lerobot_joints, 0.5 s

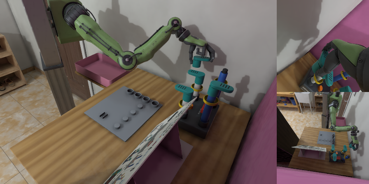R joints 36 47 89 -87 32, 565 -579 248, 8 -37 -92, 62 -71 34, 80, tips 15 -1 124, 23 93 126, 6 95 125, -10 43 56. Torso joints 674. Base. Camera -92 -1138 662, 37 70 -61, 89 -47 0
{"j1.pos": 36.4, "j2.pos": 46.6, "j3.pos": 89.1, "j4.pos": -87.4, "j5.pos": 31.8, "grip.pos": 83, "thumb_x.pos": 15.0, "thumb_y.pos": -0.7, "thumb_z.pos": 124.4, "index_x.pos": 23.3, "index_y.pos": 93.3, "index_z.pos": 125.5, "middle_x.pos": 6.1, "middle_y.pos": 94.7, "middle_z.pos": 125.4, "ring_x.pos": -9.9, "ring_y.pos": 42.9, "ring_z.pos": 55.8, "t1.pos": 674.0, "forward.pos": 0.0, "left.pos": 0.0, "turn_left.pos": 0.0}

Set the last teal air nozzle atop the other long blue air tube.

{"j1.pos": 59.3, "j2.pos": 47.4, "j3.pos": 59.5, "j4.pos": -73.1, "j5.pos": 20.5, "grip.pos": 67, "thumb_x.pos": 15.1, "thumb_y.pos": 21.0, "thumb_z.pos": 124.5, "index_x.pos": 22.0, "index_y.pos": 85.0, "index_z.pos": 125.9, "middle_x.pos": 6.7, "middle_y.pos": 82.3, "middle_z.pos": 125.2, "ring_x.pos": -9.9, "ring_y.pos": 42.5, "ring_z.pos": 56.1, "t1.pos": 674.0, "forward.pos": 0.0, "left.pos": 0.0, "turn_left.pos": 0.0}
